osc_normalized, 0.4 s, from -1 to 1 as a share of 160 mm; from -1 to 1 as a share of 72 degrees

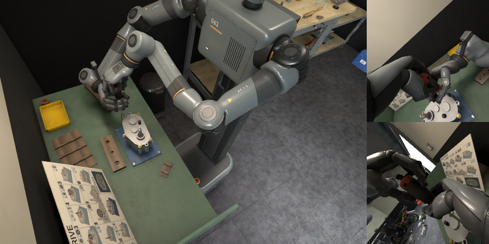R 452 -183 1082, -69 72 0, 72 69 0, 5, tips 17 36 123, 24 58 125, 6 57 124, -14 58 121. L 470 -202 1137, 0 0 -100, -99 14 0, 28, tips 17 -25 123, 26 -70 125, 6 -69 124, -13 -40 66. Base. Camera 698 392 1807, -42 -39 -82, -77 62 10

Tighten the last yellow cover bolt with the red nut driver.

[0.000, 0.000, 0.000, 0.000, 0.000, 0.000, 0.91, 0.000, 0.000, 0.000, 0.000, 0.000, 0.000, 0.000, 0.000, 0.000, 0.000, 0.000, 0.000, 0.000, 0.004, 0.005, -0.003, 0.003, -0.442, 0.88, 0.000, -0.042, -0.014, -0.006, 0.034, -0.007, 0.000, 0.026, -0.006, 0.000, 0.000, -0.015, 0.000, 0.000, 0.000]
